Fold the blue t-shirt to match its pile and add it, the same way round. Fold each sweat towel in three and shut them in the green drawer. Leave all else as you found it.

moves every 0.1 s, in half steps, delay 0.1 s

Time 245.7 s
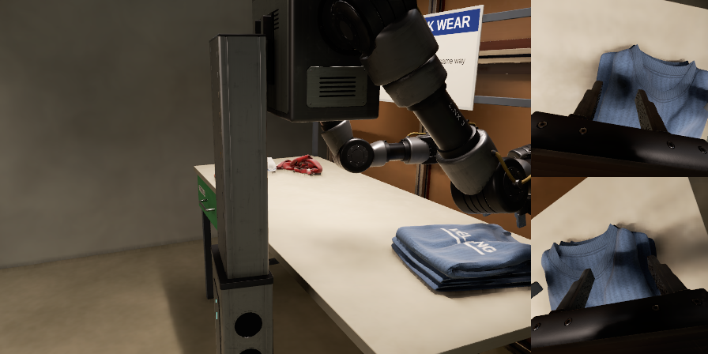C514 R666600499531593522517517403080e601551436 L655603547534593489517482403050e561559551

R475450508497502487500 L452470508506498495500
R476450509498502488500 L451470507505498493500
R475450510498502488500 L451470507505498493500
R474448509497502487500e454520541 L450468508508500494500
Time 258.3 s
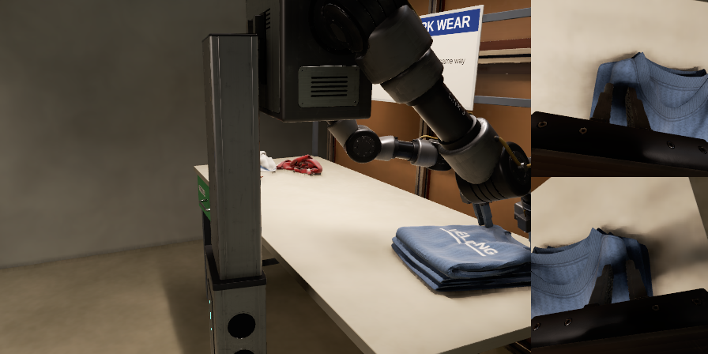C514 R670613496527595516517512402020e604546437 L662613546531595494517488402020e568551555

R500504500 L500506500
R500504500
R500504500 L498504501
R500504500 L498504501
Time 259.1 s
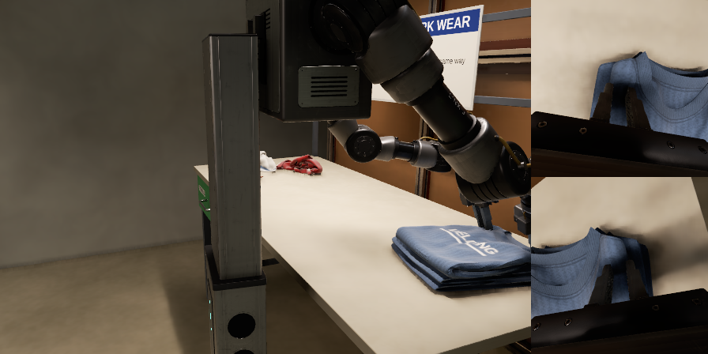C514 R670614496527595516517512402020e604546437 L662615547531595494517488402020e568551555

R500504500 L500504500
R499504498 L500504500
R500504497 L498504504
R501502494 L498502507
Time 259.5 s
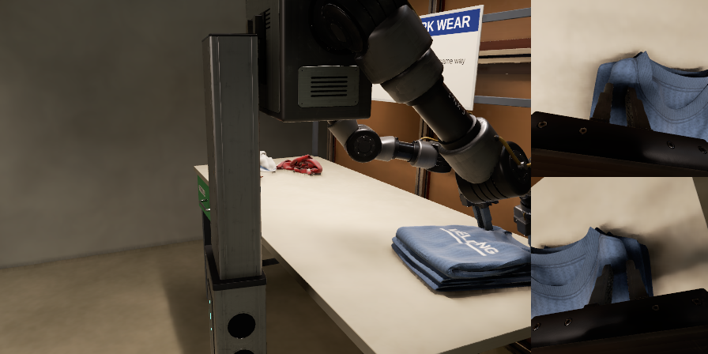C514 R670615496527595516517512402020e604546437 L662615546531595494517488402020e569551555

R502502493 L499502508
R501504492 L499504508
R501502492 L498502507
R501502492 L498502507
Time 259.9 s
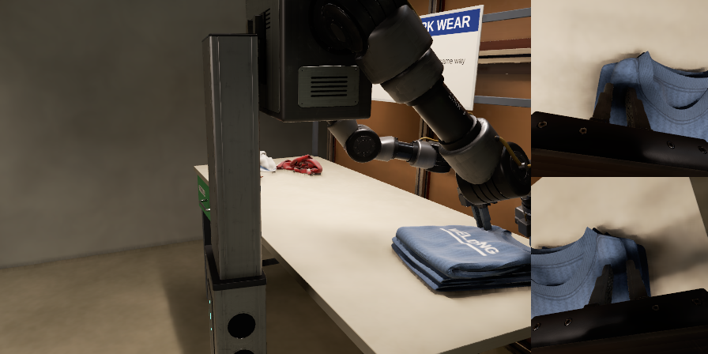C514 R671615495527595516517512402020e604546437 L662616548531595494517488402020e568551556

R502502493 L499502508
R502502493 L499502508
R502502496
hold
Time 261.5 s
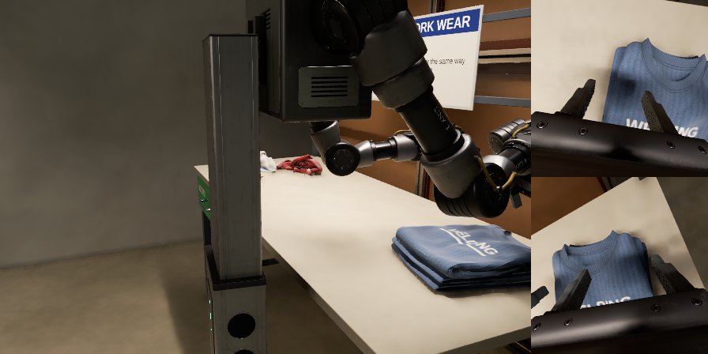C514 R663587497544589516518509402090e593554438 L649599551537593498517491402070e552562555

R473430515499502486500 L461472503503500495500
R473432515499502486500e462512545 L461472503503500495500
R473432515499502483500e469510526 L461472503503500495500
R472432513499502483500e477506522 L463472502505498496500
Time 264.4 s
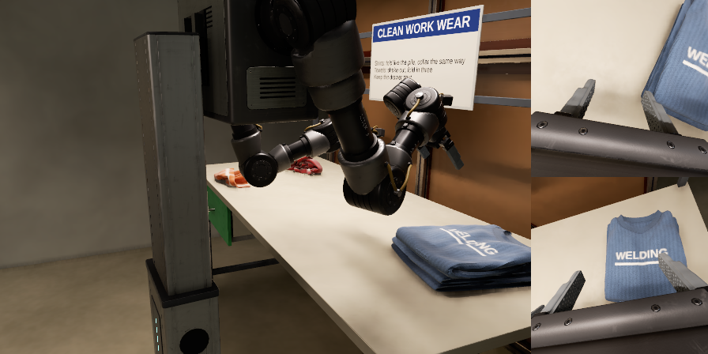C514 R612558521558576528538505408110e554558458 L583587566542590513538495408070e490567547

B492500508
R511506501 L511504501 B500500505
L511506501 B501500510
B500500518
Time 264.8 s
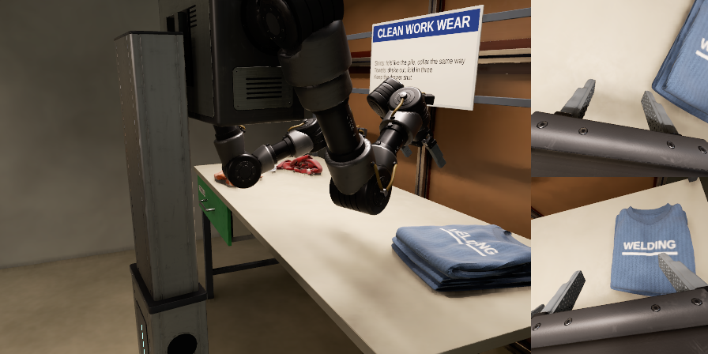C514 R605558524557576530542505409110e549558458 L574587568541590514542495409070e482567546

B500500525
B500500531
L496498501 B500500538
R503502503 B500500543
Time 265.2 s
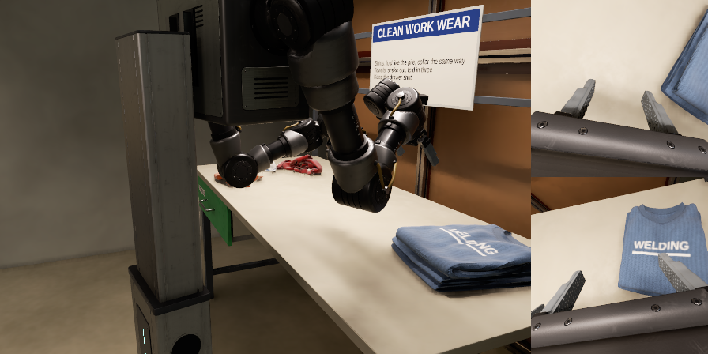C514 R601558533555576534548505412110e550558464 L567587575540590517548495412070e477567546

B501500549
B501500554
B500500559
R496498501 L496500501 B499500564
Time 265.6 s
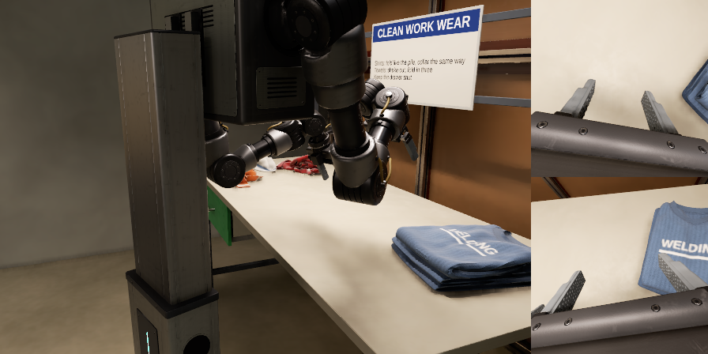C514 R592559552549576542560505420110e551558475 L552587588537590523560496420070e467567546

B500500568
B500500573
B500500576
B500500578
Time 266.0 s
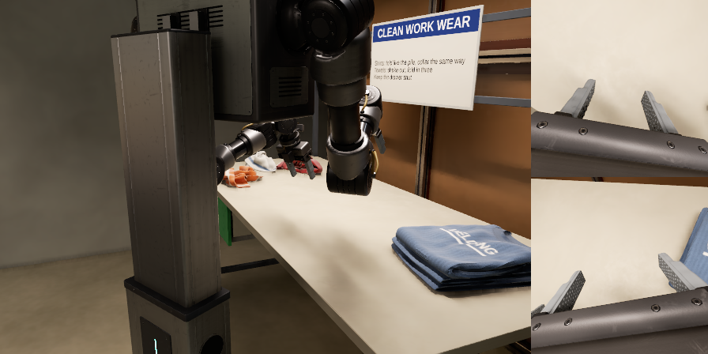C514 R573558574540576551575505434110e548558491 L527587602532590530575495434070e451567544

R497500500 L497498500 B500500581
B500500583
B500500585
B500500586
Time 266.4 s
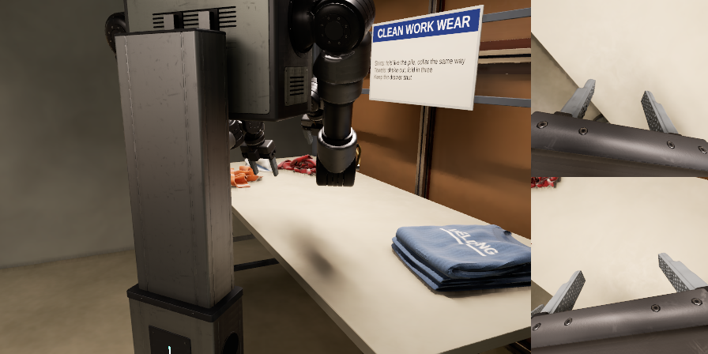C514 R545559596527576559588505453110e542558509 L494587611524590536588495453070e435567537

B500500586
B500500586
B500500586
B500500585
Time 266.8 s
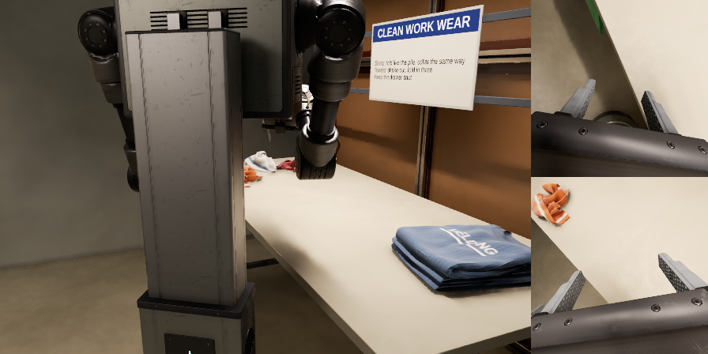C514 R511559611511576563597505478110e530558526 L458587613514590541597495477070e420567526

B500500584
B500500581
B500500578
B500500574
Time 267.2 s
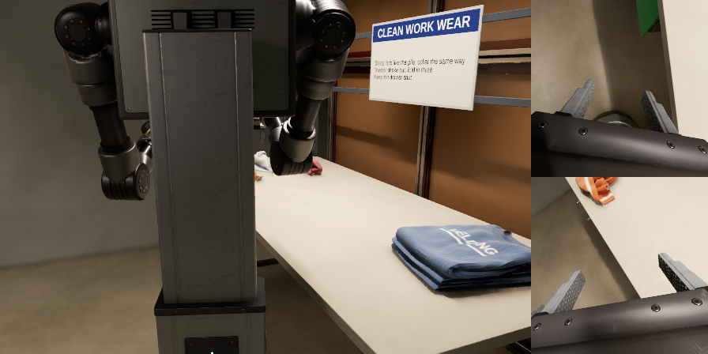C514 R475559616495576564600505503110e514558539 L423587605503590543600495502070e408567511

B500500571
B500500568
B500500564
L501500502 B500500558
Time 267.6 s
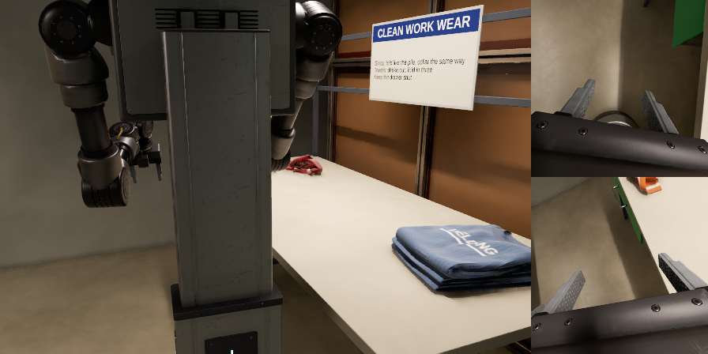C514 R444559614481576562597505524110e499558547 L396587592494590543597495524070e401567497

B500500553
R503500500 B500500548
B500500542
R503498500 B500500535
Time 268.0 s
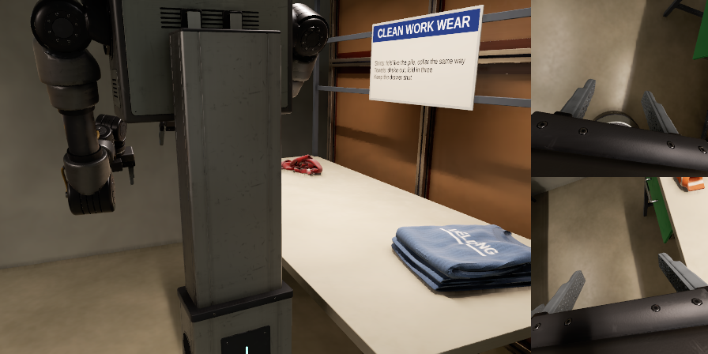C514 R421559608471576558592505539110e486558551 L377587578487590541592495539070e397567485

B500500530
L503500500 B500500523
R501500502 B500500517
R504500502 B500500511
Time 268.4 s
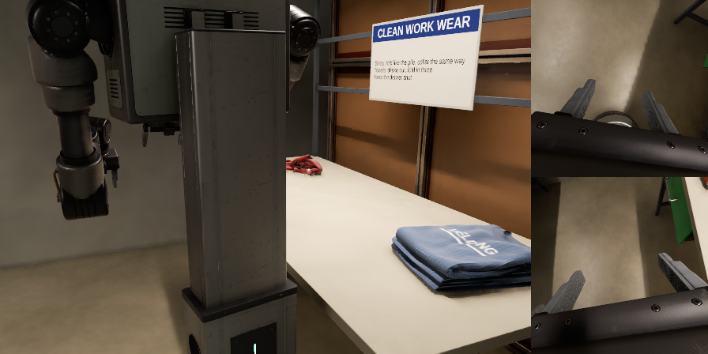C514 R409558603466576555588505548110e479558551 L368587569483590540588495547070e396567479

L501500502
B502500500
R500500500 B507500499
B513500499
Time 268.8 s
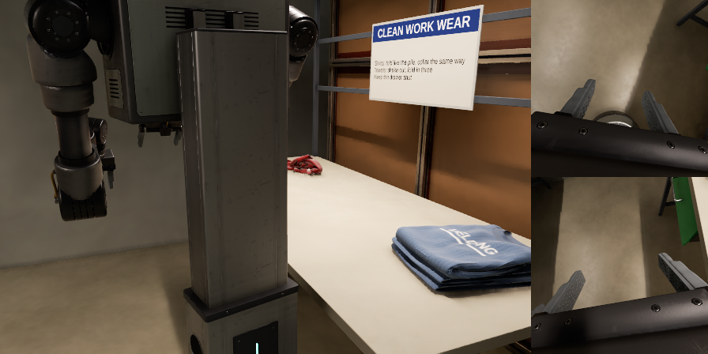C514 R407558602465576554587505549110e477558552 L366587567482590540587495549070e396567477

B518500500
B522500500
B527500500
B532500500
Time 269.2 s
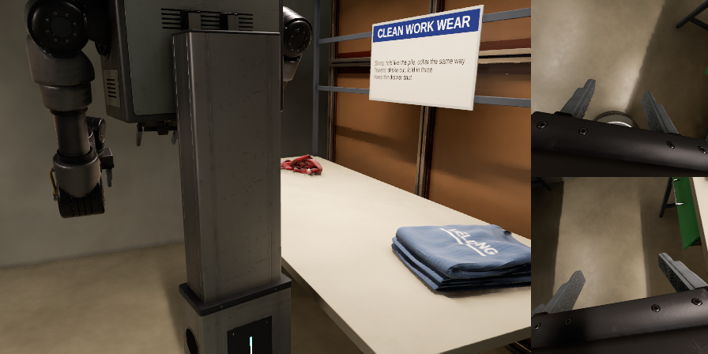C514 R403558608465576554587505549110e474558558 L362587573482590540587495549070e392567483

B536500500
B540500500
B545500500
B549500500
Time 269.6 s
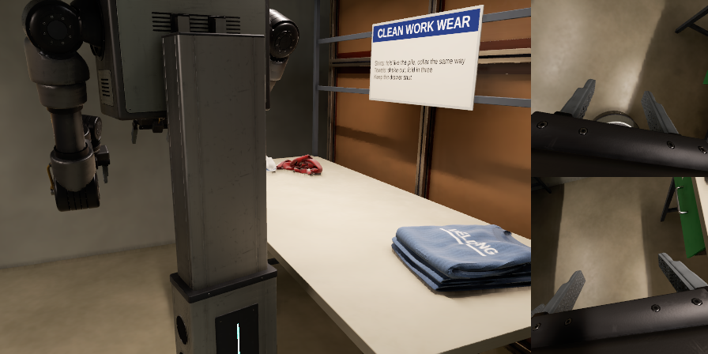C514 R396558620465576554587505549110e466558570 L355587586482590540587495549070e384567496

B553500500
B556500500
B559500499
B562500499
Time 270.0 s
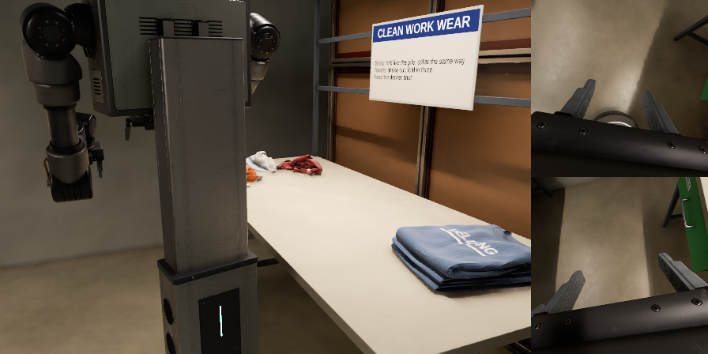C514 R383558639465576554587505549110e454558589 L342587605482590540587495549070e372567515

B566500500
B567500500
B569500500
B571500500
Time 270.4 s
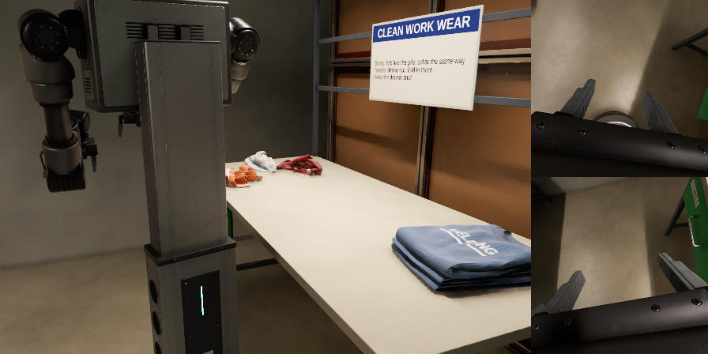C514 R369558663465576554587505549110e439558613 L328587629482590540587495549070e357567539

B574500500
B574500500
B576500500
B575500500
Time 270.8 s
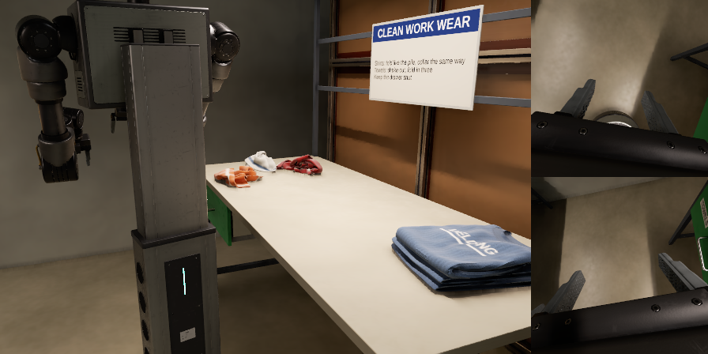C514 R354558686465576554587505549110e422558639 L313587651482590540587495549070e340567565

B576500500
L502498499 B576500500
B575500499
B574500499
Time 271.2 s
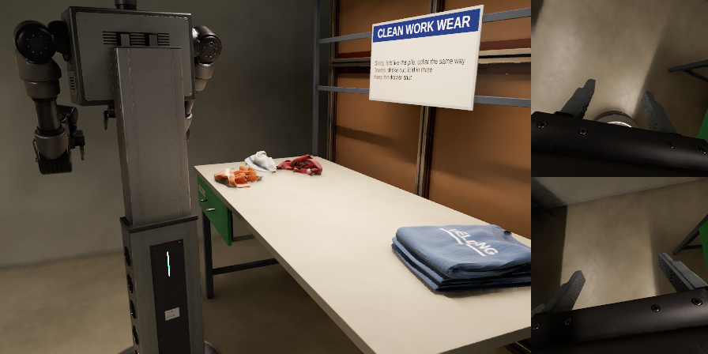C514 R334558717465576554587505549110e404558667 L293587683482590540587495549070e323567593

B574500500
B572500500
B570500500
B568500500
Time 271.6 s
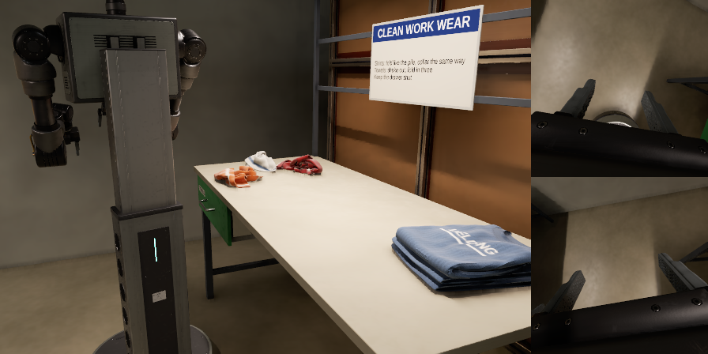C514 R317559744465576554587505549110e387558693 L276587710483590540587495549070e306567619

B566500500
B564500500
B561500500
B557500500
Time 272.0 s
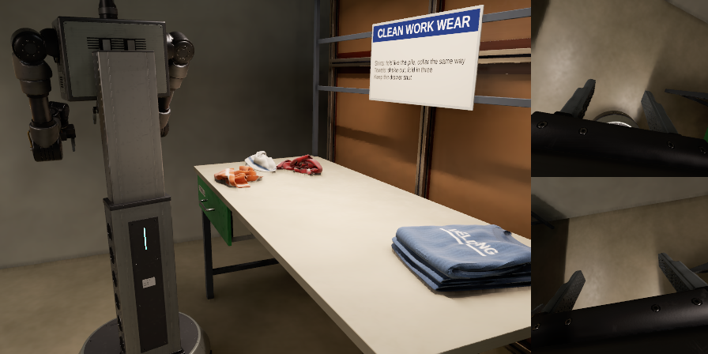C514 R302558768465576554587505549110e372558718 L261587734482590540587495549070e290567644

B554500500
B549500500
B546500500
B542500499
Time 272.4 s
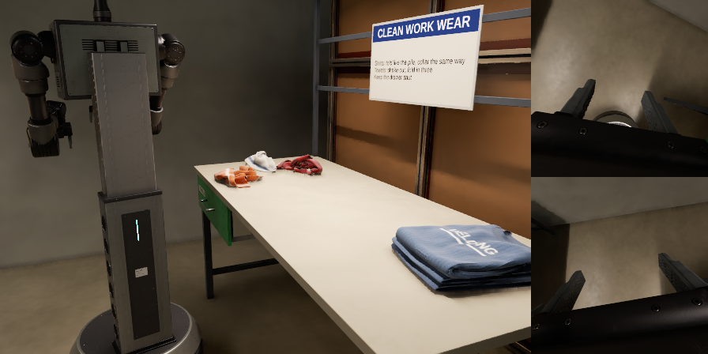C514 R289559788465577554587505549110e360558737 L248588754483590540587495549070e278567663

B538500499
B534500500
B528500500
B524500500
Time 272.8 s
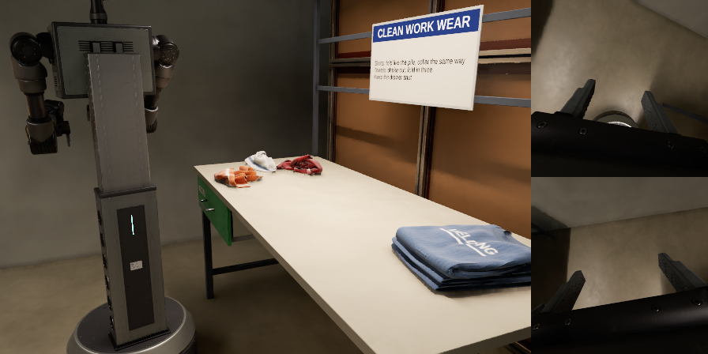C514 R280559802465577554587505549110e351558751 L239588768483590540587495549070e269567677

B519500500
B514500500
B509500500
hold
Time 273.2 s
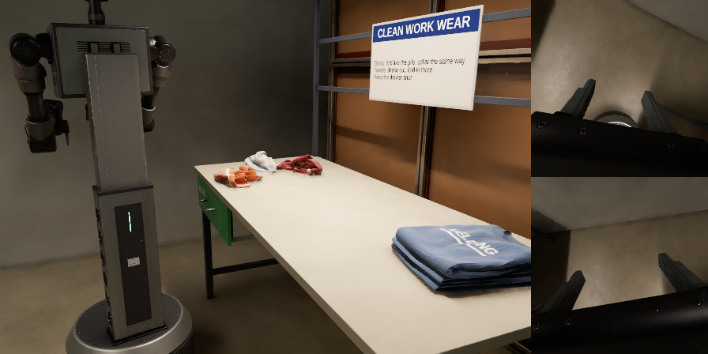C514 R276559809465577554587505549110e346558758 L235587775483590540587495549070e264567685

B501500498
B500500493
B501500486
B501500479
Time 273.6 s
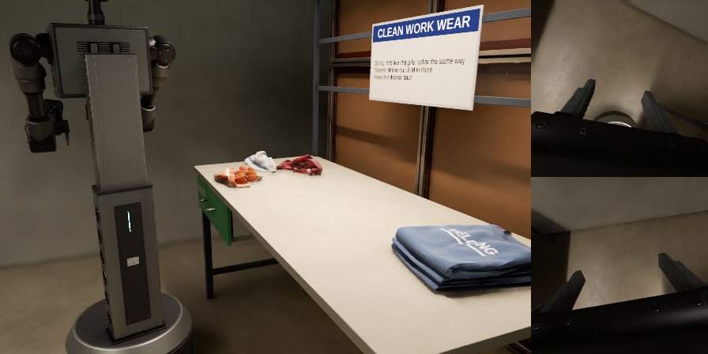C514 R276558810466576555587505549110e346558759 L235587776483590540587495548070e264567686

R501502504500502500500 B502500473
B502500467
B502500462
L503498500 B502500456
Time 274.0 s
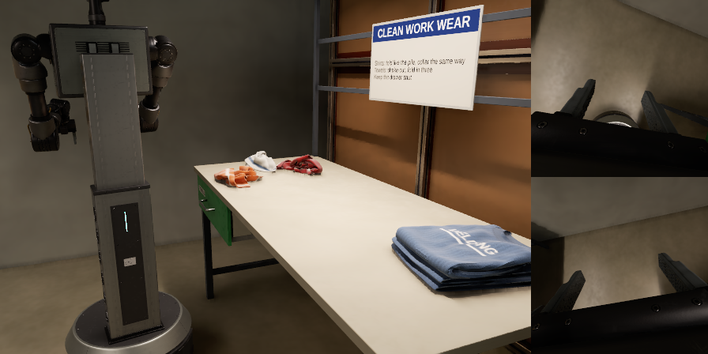C514 R286559816471576557591505541110e352558760 L242587785486590541591495541070e264567693

B503500451
R503500500 L501500502500502500500 B504499446
B504499441
B504499437
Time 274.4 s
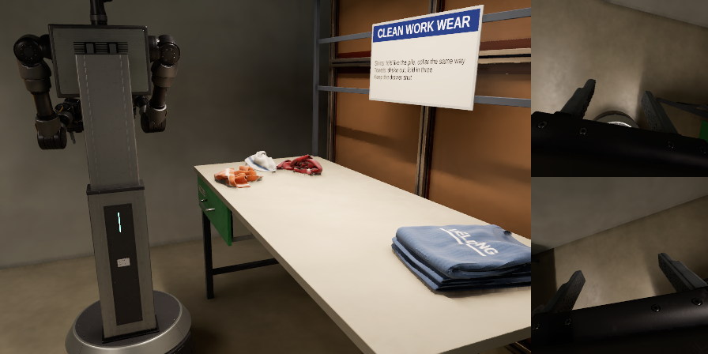C514 R306558823479576561596505527110e363558758 L258587799492590543596495527070e266567704

B504499432
L502498499 B504499428
B504499425
B505499422
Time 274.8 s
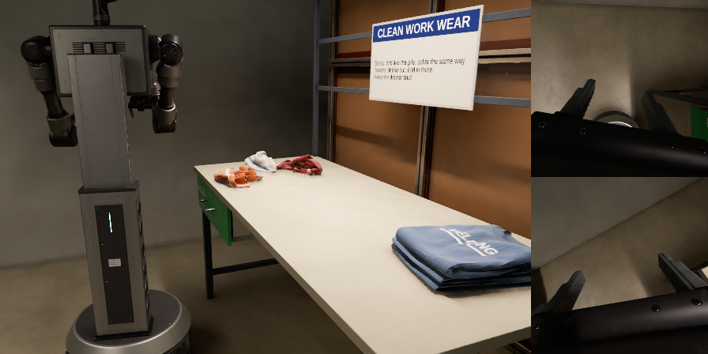C514 R335558828492576564600505507110e377558753 L283587814501590543600495507070e272567720

R503500500 B505499420
B505499418
L502500499 B505499416
B505499415
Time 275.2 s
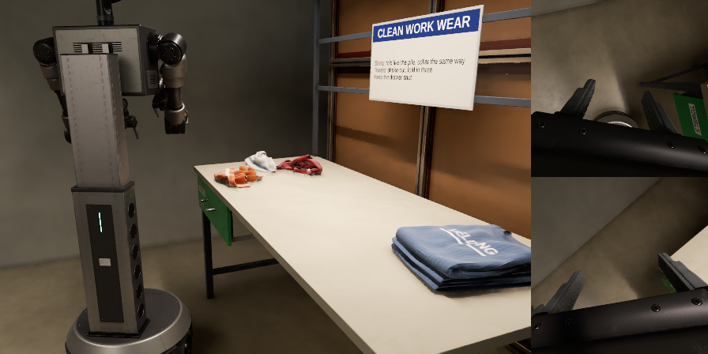C514 R369559827507576564598505483110e393558743 L316587826511590542598495483070e283567737

B505499414
B504499415
B505499413
B505499416
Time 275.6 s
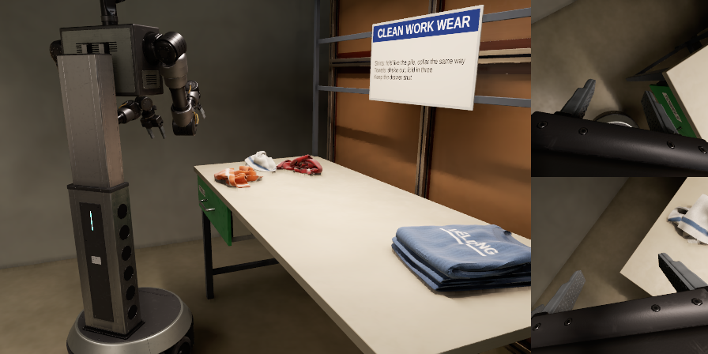C514 R405559816523576560591505459110e406558729 L353587828522590537591495458070e298567751

B505499416
B504499417
B504499420
B504499422
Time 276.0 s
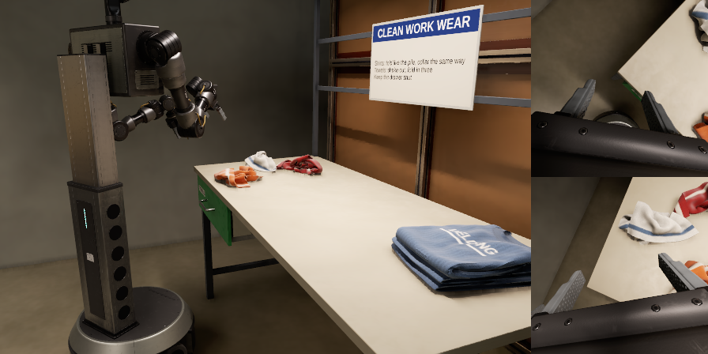C514 R432559800536576554580505440110e415558713 L384587823529590532579495439070e316567761

B504499426
B504499428
B504499433
B504499437
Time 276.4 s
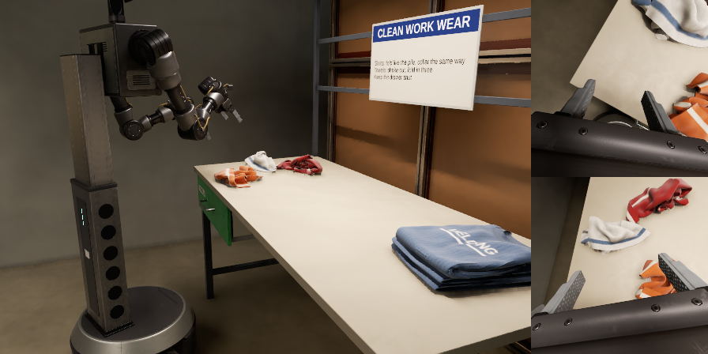C514 R459558774549576543562505421110e420558696 L418587809537590523561495421070e334567766

R498498501 B503499442
B502499446
L498498501 B502499450
R497500500 B502499455
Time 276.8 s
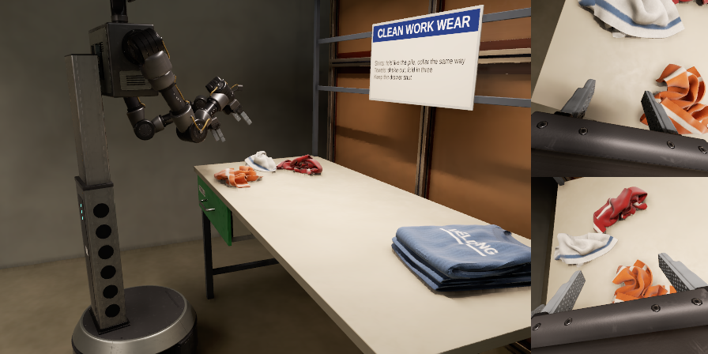C514 R472558755555576534548505413110e421558683 L437587796540590517548495413070e348567766

L498500501 B502499462
B502499469
B501499474
B501499480
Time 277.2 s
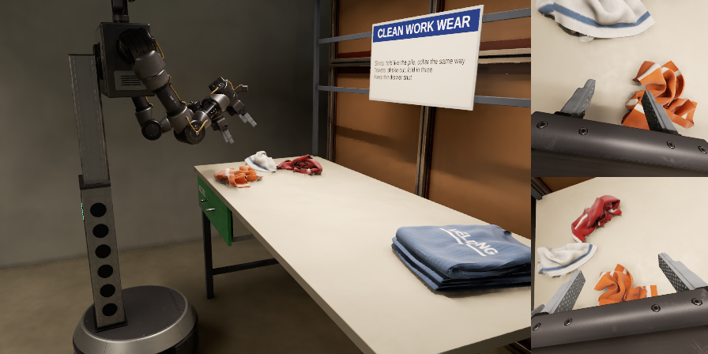C514 R479558738559576527537505407110e420558674 L450587783542590512537495407070e358567765

R498498501 B501499486
R500498503 L498498501 B500499493
R500500503
L498500501
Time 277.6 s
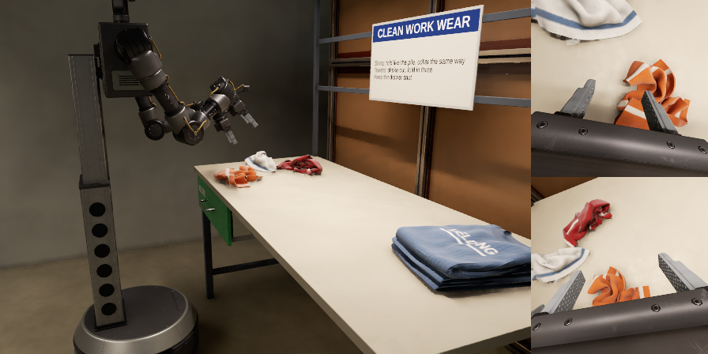C514 R482558731560576524532505405110e420558671 L455587778542590510532495405070e361567765

hold
hold
L500500500500498500500
hold
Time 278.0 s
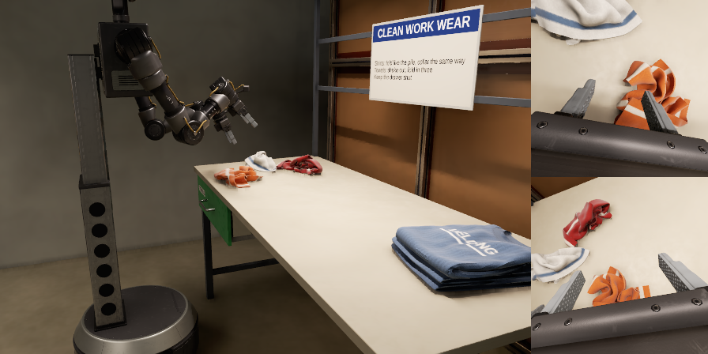C514 R482558731560576524532505405110e420558671 L455587778542590510532495405070e361567765

hold
hold
B504500500
B516500500
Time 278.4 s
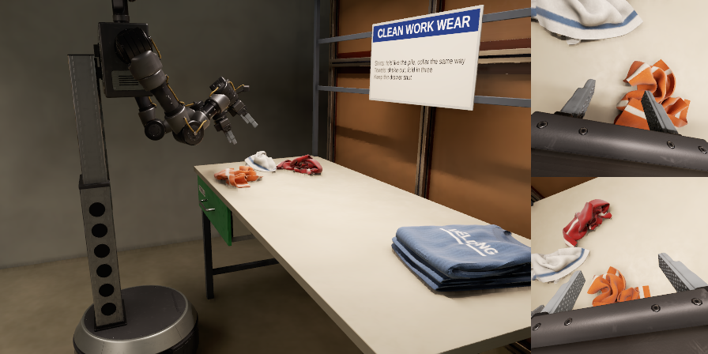C514 R482558731560576524532505405110e420558671 L455587778542590510532495405070e361567765

B530500502
B537501508
B532501510
B518501508
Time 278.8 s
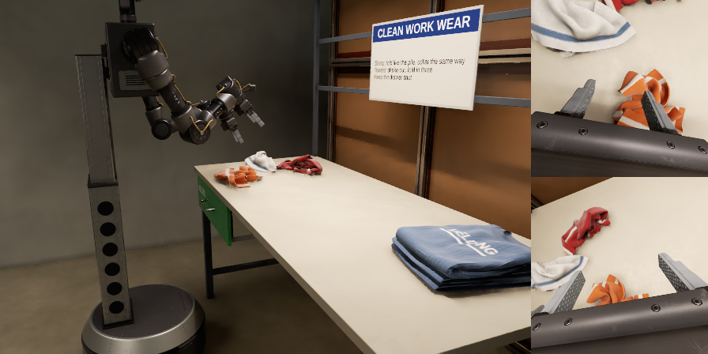C514 R489558731561576523530505405110e429558674 L464587778543590510531495405070e372567769

hold
hold
hold
hold
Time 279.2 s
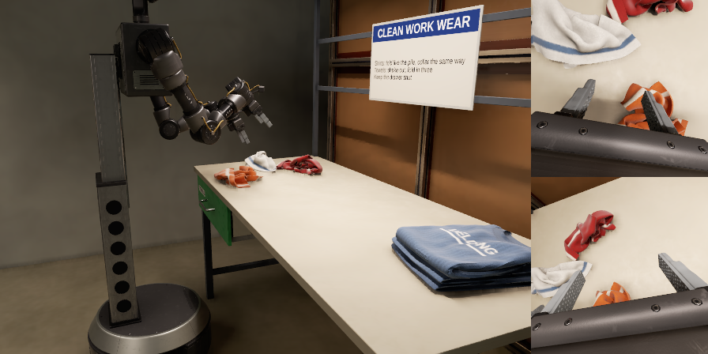C514 R496559738560577524532505405110e433558677 L470588785542590510533495406070e375567770

hold
hold
hold
hold
